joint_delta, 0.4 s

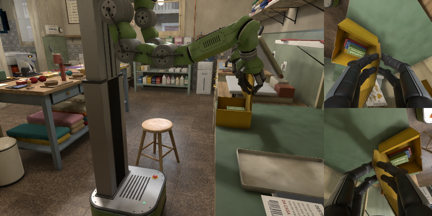R joints 8 18 54 43 67 -126 -105, 660 -183 1013, 26 34 -90, -84 54 -4, 1, tips 18 -13 147, 18 4 147, -18 14 147, -18 -6 146. L joints -2 20 46 52 64 -125 -96, 661 98 1014, 26 -34 -90, 84 54 4, 0, tips 19 9 148, 18 -5 146, -18 -10 147, -18 4 145. Torso joints 738. Base. Camera 494 -1072 1218, -23 92 -33, 97 24 0

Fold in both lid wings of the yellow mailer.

R475406557567427548640499t500512495i500487494m500487495r500511494 L467422544560415542649500t500487494i500513493m500513494r500492496 B500500500
